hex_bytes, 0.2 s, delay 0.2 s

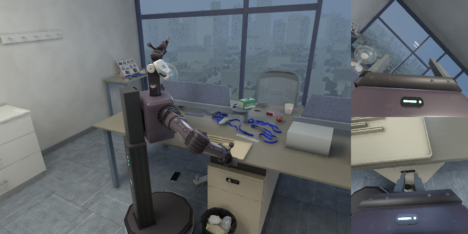R 314 881 1320, 36 70 62, 86 1 -51, 24. L -100 180 1938, 21 -30 93, 66 -65 -36, 110. Base. Camera 1179, -2 38 93, 100 5 0

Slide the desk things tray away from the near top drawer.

94A85A72280762F805C918017FD803800800800000800800800
